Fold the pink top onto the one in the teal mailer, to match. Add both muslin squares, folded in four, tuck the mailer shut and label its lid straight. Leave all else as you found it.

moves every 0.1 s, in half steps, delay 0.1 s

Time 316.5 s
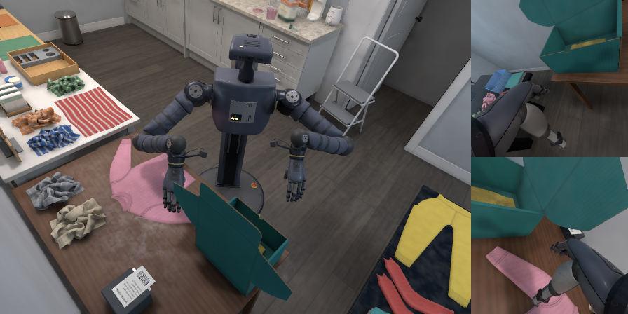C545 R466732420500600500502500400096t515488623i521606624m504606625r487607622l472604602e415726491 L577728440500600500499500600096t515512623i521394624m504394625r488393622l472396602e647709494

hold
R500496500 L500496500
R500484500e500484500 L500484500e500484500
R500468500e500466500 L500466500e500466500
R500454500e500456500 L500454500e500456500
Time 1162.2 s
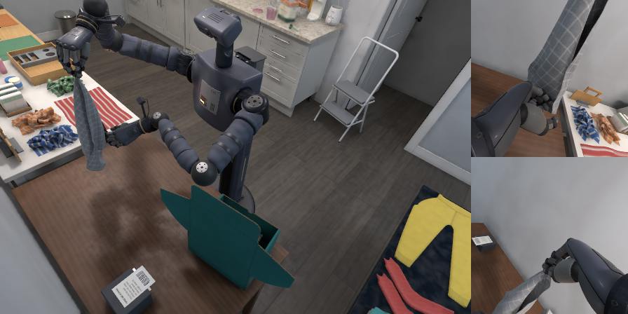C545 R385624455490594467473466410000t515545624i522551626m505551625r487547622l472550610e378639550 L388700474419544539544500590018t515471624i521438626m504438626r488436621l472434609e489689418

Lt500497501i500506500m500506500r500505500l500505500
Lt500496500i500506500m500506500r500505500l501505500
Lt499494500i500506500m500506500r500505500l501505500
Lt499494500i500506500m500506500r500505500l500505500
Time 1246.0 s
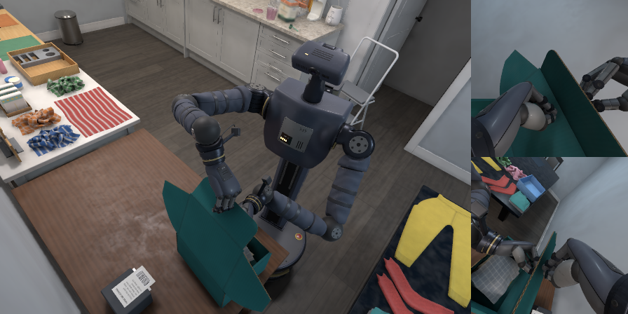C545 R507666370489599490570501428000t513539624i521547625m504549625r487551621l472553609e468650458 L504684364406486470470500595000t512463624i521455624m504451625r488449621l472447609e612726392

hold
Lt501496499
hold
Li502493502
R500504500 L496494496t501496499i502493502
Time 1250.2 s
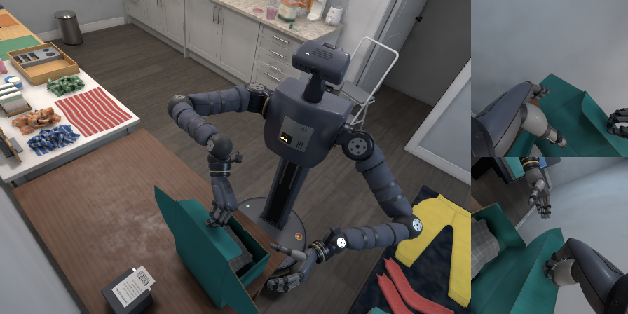C545 R501681364456581461568501426000t512542624i521547624m505550625r487551621l472553609e462657465 L549698340401509514514500599096t515510624i521396625m504397625r488396622l472397603e674698385

R493522495484500517500t504510497i500498499m500498499 L516506443500508500500
R493522495484500517500t504508498 L516506443502508499500
R493522495484500517500i500498499 L520504443502506499500
R494518496488500515500t504507498i499499499m500498499 L518502451500506500500
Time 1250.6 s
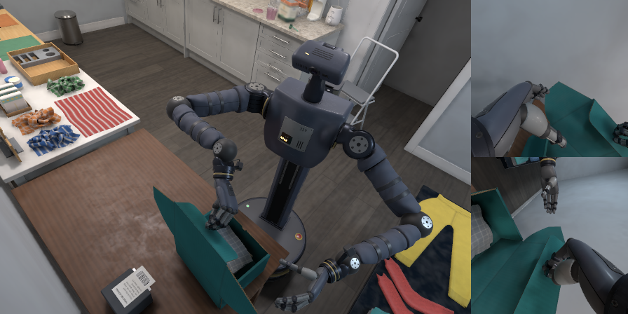C545 R500683363448571452568500426000t512542624i521547625m504550625r487551621l472553609e461659466 L552699329402509519519500598096t515510624i521396625m504397625r488396622l472397603e674692381

R496512497t503506498 L511502472
R496506497497500504500
Rt504509497i500498499
Rt504512496i500496498m500497498
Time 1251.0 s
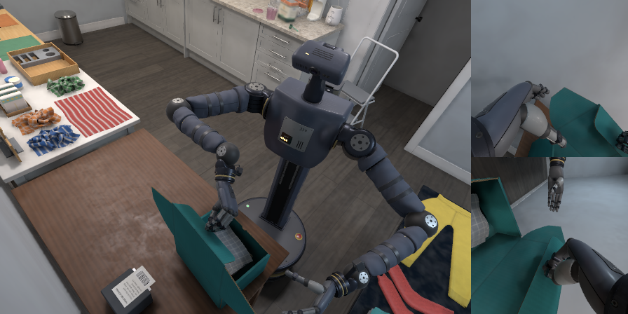C545 R499685362443564448568500427000t512541624i520548625m504550625r487551621l472553609e461661467 L555699322403508522522500598096t515510624i521396625m504397625r488396622l472397603e673688379

L497500499
Rt504506498i500499499m500498499
Rt503502500i500502501m500499500
hold
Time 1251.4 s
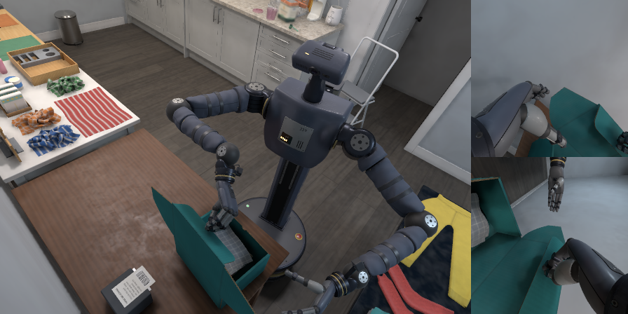C545 R499685363443564448568500427000t512542624i521548625m504550625r487551621l472553609e461661467 L555699322403508522522500598096t515510624i521396625m504397625r488396622l472397603e673688379

Rt503502499
Rt502504498i500499499
Rt503508497i500497498m500497498
Rt504515495i499493497m500496498
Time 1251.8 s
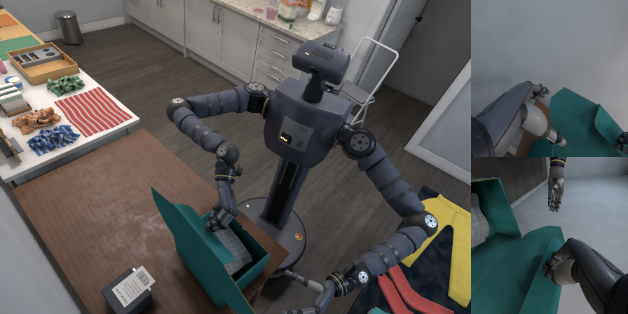C545 R499685363443564448568500427000t513542624i521550625m504551626r487551621l472553609e461661467 L555699322403509522522500598096t515510624i521396625m504397625r488396622l472397603e673688379

L497502499
hold
Rm501496498
Rt504511496
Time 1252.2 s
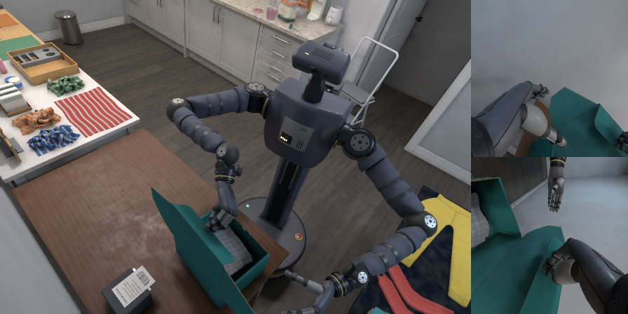C545 R499685362443564448568500427000t513544623i521550625m504550625r487551621l472553609e461661467 L555699322403508522522500598096t515510624i521396625m504397625r488396622l472397603e673688379

Rt503509496i500494497m501497498
Rt502501499i501498499m500499499
Ri501499499
R500500504500502496500t501499500i500501500m500501500r500502501l500501500
R509492518495506487500t501484504i501516504m499516504r499515504l497512502
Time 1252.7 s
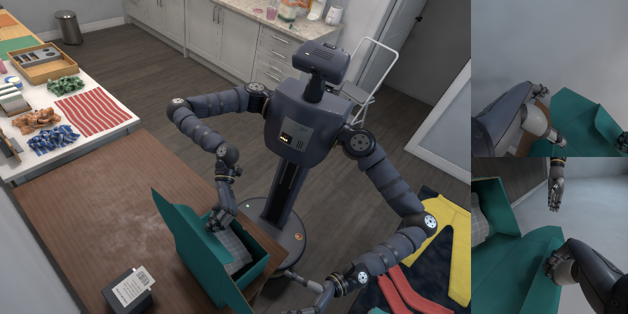C545 R499685362443564448568500426000t513543623i522550625m504551625r487551621l472553609e461661467 L555699322403508522522500598096t515510624i521396625m504397625r488396622l472397603e673688379

R518482531492510479500t501461504i503538504m498536504r498537504l497534500
R521478537492510475500t501451500i501549500m500545501r500547499l499541496
R522478536491510473500t501462496i499540495m501532497
R520478535491510473500t502474494i497520495m502518496r502518497l501517494e489506523
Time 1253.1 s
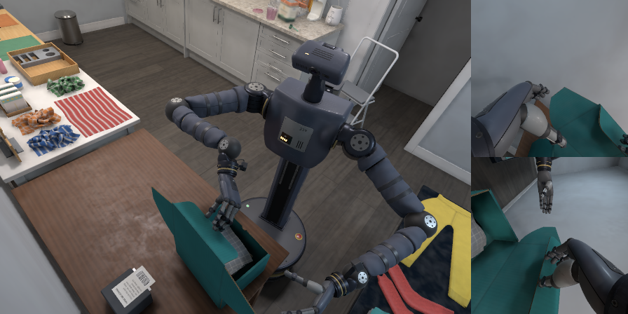C545 R503682368449569448563488423060t514510628i524585629m502584630r485585626l469584610e459663470 L555699322403509522522500598096t515510624i521396625m504397625r488396622l472397603e673688379

R515482535491510473500t501487496i498507497m501509497r501507498l502509496e490506525
R500492536490512471500t500498500i499503499
R486504534489512470500t500504501m500503499
R479508533488512468500i500503499
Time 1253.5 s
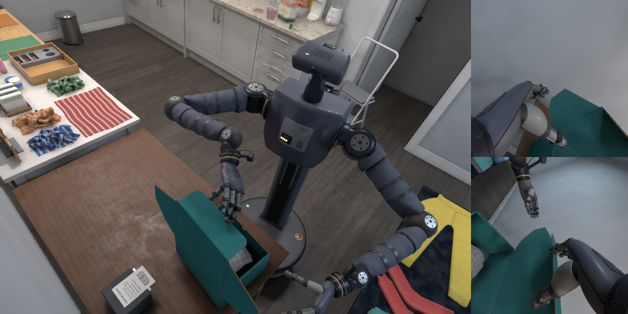C545 R505679377462575446550468420096t515486622i521601626m504604625r487604621l472601604e455668479 L555699322403508522522500598096t515510624i521396625m504397625r488396622l472397603e673688379

R479508533489512470500t500503501
R480508532489512470500
R480508532489512470500
R479508533489512470500
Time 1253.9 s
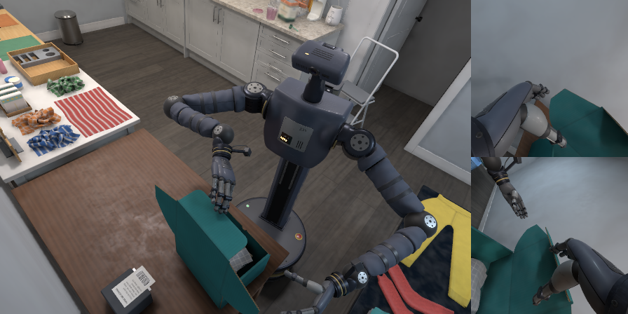C545 R502681383473577443535452419096t515490624i521602625m504605625r487604621l472601604e454673488 L555699322403509522522500598096t515510624i521396625m504397625r488396622l472397603e673688379

R479508533489512470500m500499501
R479508533489512470500
R479508533489512470500m500498501
R481508534488514468500
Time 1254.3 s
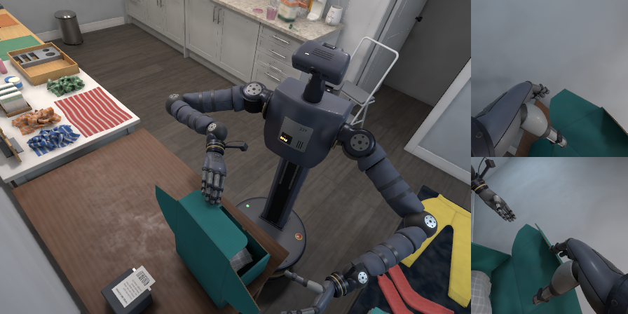C545 R498682391487577437513438422096t515490624i521602625m504606625r487604621l472601604e453680505 L555699322403509522522500598096t515510624i521396625m504397625r488396622l472397603e673688379

R481510534490514467500m500497500
R479510533491512469500m500497500
R479510533489512470500i500503499m500497500e507502559
R479510533489512470500m500497500
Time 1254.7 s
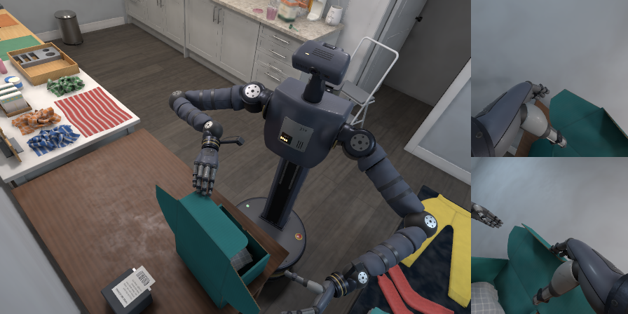C545 R494684398499573431490432428096t515490624i521602625m504604625r487604621l472601604e455683517 L555699322403508522522500598096t515510624i521396625m504397625r488396622l472397603e673688379

R480510532488512468500i500502499
R480510532488512468500i499500500
R480510532489512470500i499500500m500500501
R480512523489512470500i500502499m500502500
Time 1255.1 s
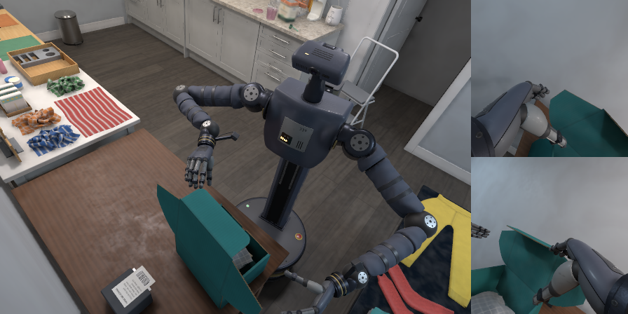C545 R490686404508566426470430435096t515490624i521602625m504602625r487604621l472601604e457683527 L555699322403509522522500598096t515510624i521396625m504397625r488396622l472397603e673688379

R479514515489512470500
R479514513490512471500
R479512513490510471500
R478512513489510470500
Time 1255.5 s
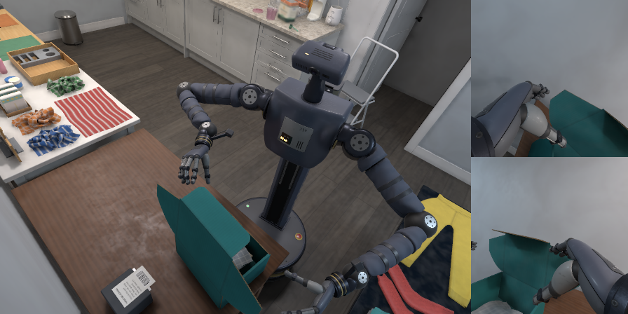C545 R486688408515556419447435445096t515490624i521600626m504604625r487604621l472601604e460684536 L555699322403509522522500598096t515510624i521396625m504397625r488396622l472397603e673688379

R478514513489512470500
R478514513489512470500
R478514513490512471500e508502516
R479514513490512471500e507500514
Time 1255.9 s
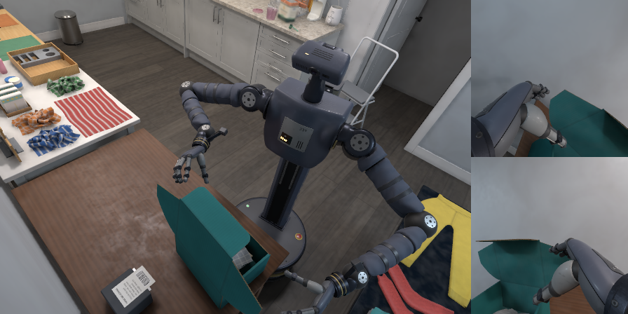C545 R482690411520547414432444454096t515490624i521600626m504604625r487604621l472601604e462686539 L555699322403509522522500598096t515510624i521396625m504397625r488396622l472397603e673688379

R479514513489512470500e509506513
R479514513489512470500e509510513
R480514514490512471500e512516514
R482514513490510471500e517526516
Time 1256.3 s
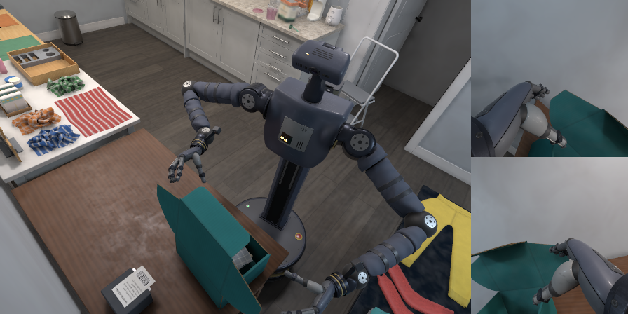C545 R477693413521535409417457465096t515490624i521600626m504604625r487604621l472601604e464686542 L555699322403509522522500598096t515510624i521396625m504397625r488396622l472397603e673688379

R479514513489510470500e524538517
R479514513489512470500e528546515
R479514513490512471500e534550514
R482514513490512471500e539554514
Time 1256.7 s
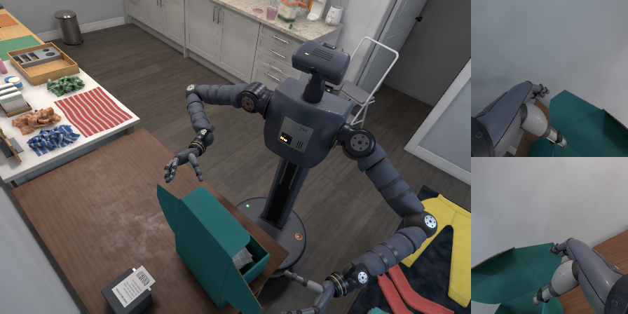C545 R472696417519522404406477476096t515490624i521600626m504604625r487604621l472601604e470696546 L555699322403509522522500598096t515510624i521396625m504397625r488396622l472397603e673688379

R482514513490512471500e542558512
R481514512490512471500e545558509
R483512511491510473500e541550506
R490508507495506485500
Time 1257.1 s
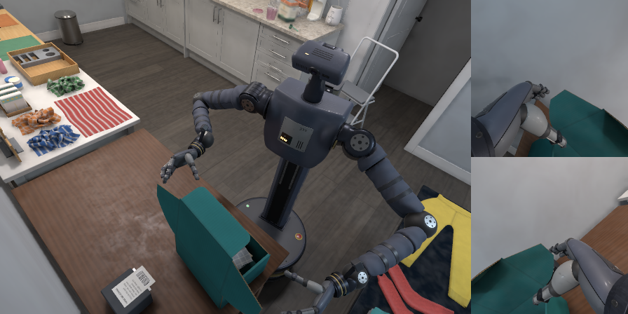C545 R468698419515512402401494484096t515490624i521600626m504604625r487604621l472601604e477706548 L555699322403509522522500598096t515510624i521396625m504397625r488396622l472397603e673688379

hold
hold
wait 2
R502498499
hold
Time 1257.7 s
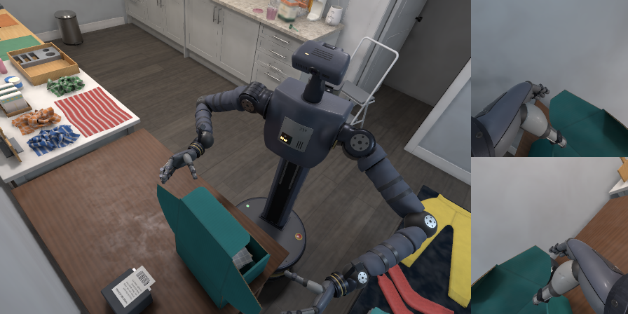C545 R467699420513509401401501487096t515490624i521600626m504604625r487604621l472601604e481709548 L555699322403509522522500598096t515510624i521396625m504397625r488396622l472397603e673688379

hold
R480496483503498501500e492506484 L480496483499502498500
R462492465e485512465 L460492469498502496500
R452492457504498500500e478508457 L451490460499502494500
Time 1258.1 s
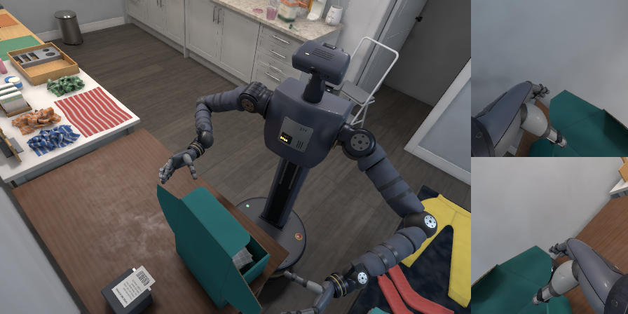C545 R466699418513509401401500486096t515490624i521600626m504604625r487604621l472601604e480710547 L553699321403509522523500597096t515510624i521396625m504397625r488396622l472397603e671687377

R452492457505496502500 L451492460499504494500
R454490458505496502500 L453488461497504495500
R461490462 L456490466
R484494463503500501500 L461494489501500497500
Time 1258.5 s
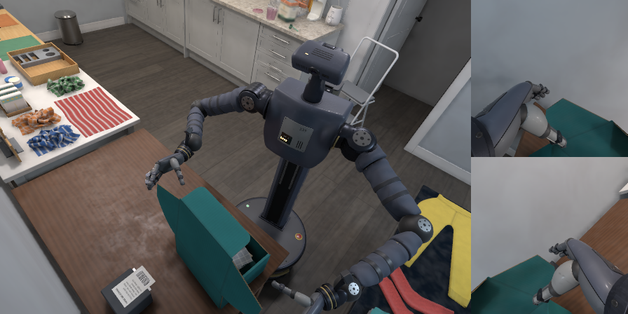C545 R454697408516513402401500484096t515490624i521600626m504604625r487604621l472601604e472709535 L541697312404513525525501597096t515510624i521396625m504397625r488396622l472397603e656680368

R507498465 L463498512501500497500
R520498465 L467498523
R523498466e498518461 L469498527
R523498466 L468498525
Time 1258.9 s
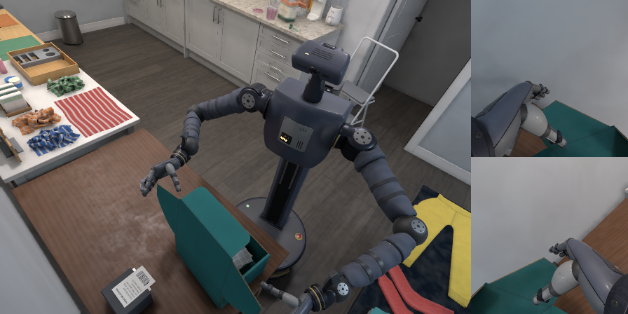C545 R455696401516514402401500484096t515490624i521600626m504604625r487604621l472601604e471712529 L534696313404514525526500597096t515510624i522396625m504397625r488396622l472397603e653680367

R521498467 L466500526
R520498465 L468500525
R520498468 L471498522
R512498480 L482498513
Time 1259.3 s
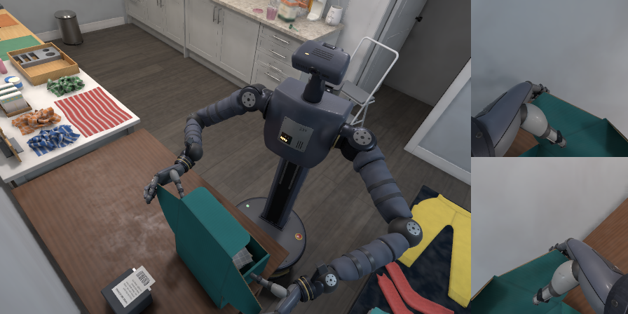C545 R460696392516514402401500484096t515490624i521600626m504604625r487604621l472601604e472717518 L526696319404514525526500597096t515510624i522396625m504397625r488396622l472397603e649683366

L494500505
Ri501505498
Ri501506498
R504500498l500501499 Li499501501
Ri500506498 Ll500502501
hold
